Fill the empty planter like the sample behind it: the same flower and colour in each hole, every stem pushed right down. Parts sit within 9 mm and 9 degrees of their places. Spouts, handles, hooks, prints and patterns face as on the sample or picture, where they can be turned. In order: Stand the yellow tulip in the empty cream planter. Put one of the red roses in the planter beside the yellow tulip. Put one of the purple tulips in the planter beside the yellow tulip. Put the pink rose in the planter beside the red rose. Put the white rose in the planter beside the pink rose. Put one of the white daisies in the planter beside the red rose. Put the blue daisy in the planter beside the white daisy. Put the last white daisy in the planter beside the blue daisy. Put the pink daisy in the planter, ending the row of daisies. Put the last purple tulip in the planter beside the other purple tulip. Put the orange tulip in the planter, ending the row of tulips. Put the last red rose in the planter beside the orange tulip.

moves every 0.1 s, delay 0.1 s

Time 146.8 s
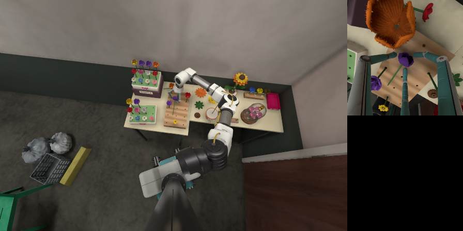C569 R504773397486599499598514486054t500466699i529517700m471517699e582688341

Rt500502500i498498500m502499500
Rt500505500i496497500m504498500
Ri496497500
Rt500505500i495498500m504498500
Rt500505500i495498500m504498500
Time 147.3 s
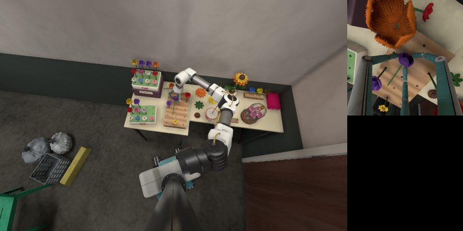C569 R504773397486599499598514486046t500471699i526514700m474515699e582688341

Ri495498500m504498500
Rt500505500i496497500m504498500
Rt500501500i499499500m500499500
Rt500504499i494496498m506497498
Rt500506498i490495497m509495497
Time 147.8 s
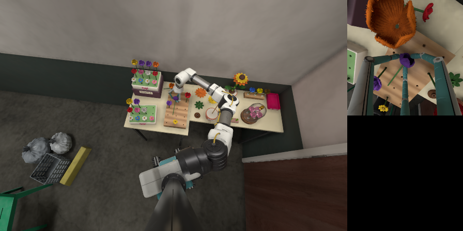C569 R504772397486599499598514486038t500475700i522513700m477513700e583688341

Ri491495497
Rt500507498i491495497m509495498
hold
Rt500506499
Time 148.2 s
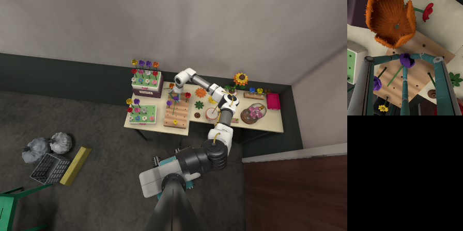C569 R504773397486599499598514486035t500476699i521512699m478512699e583688341

hold
hold
R499488499
R499477498
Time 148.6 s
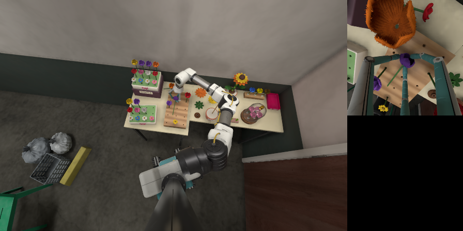C569 R504773397486599499598514486035t500476699i521512699m478512699e583688341

R500468498502497503500
R502467495504494505500
R502468493507491509500
R500468491510488512500
